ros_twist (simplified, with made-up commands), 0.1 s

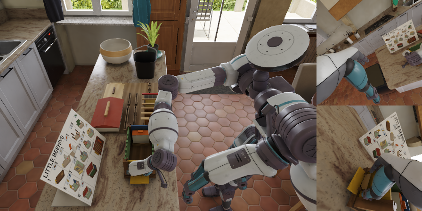R 713 197 1031, -4 -41 -91, 99 -11 1, 47, tips 21 12 153, 21 104 155, 9 55 83. L 526 543 1492, 0 0 -100, -100 0 0, 119, tips 21 14 152, 30 -130 154, 6 -130 154. Base. Camera 712 767 1986, -12 -74 -66, -99 14 2

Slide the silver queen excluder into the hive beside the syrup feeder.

right_twist: {linear: {x: 0.004, y: 0.046, z: 0.101}, angular: {x: 0.00, y: 0.00, z: 0.00}}
right_gripper: {position: 0.049}
right_thumb: {thumb_x: 0.000, thumb_y: 0.000, thumb_z: 0.000}
right_index: {index_x: 0.000, index_y: 0.000, index_z: 0.000}
right_middle: {middle_x: 0.000, middle_y: -0.004, middle_z: 0.025}
left_twist: {linear: {x: 0.000, y: 0.000, z: 0.000}, angular: {x: 0.00, y: 0.00, z: 0.00}}
left_gripper: {position: 0.119}
left_thumb: {thumb_x: 0.000, thumb_y: 0.000, thumb_z: 0.000}
left_index: {index_x: 0.000, index_y: 0.000, index_z: 0.000}
left_middle: {middle_x: 0.000, middle_y: 0.000, middle_z: 0.000}
cmd_vel: {linear: {x: 0.000, y: 0.000}, angular: {z: 0.00}}
